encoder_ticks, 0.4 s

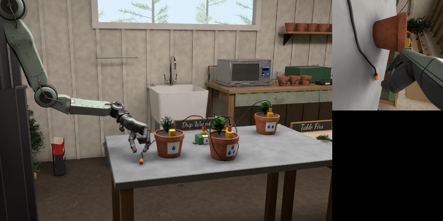R joints -53 10 71 -64 -63 27, 549 282 62, 45 -62 -64, 85 53 8, 13, tips 19 33 149, 21 78 150, 8 52 90, -14 48 79. Torso joints 783. Base. Camera 1406 -779 543, -54 81 -21, 83 56 0
1451,2164,2853,1325,1330,2350,13,19,33,149,21,78,150,8,52,90,-14,48,79,783,0,0,2048

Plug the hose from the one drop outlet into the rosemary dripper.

1474,2193,2730,1276,1395,2437,13,20,34,149,21,79,150,8,52,89,-14,48,79,783,0,0,2048
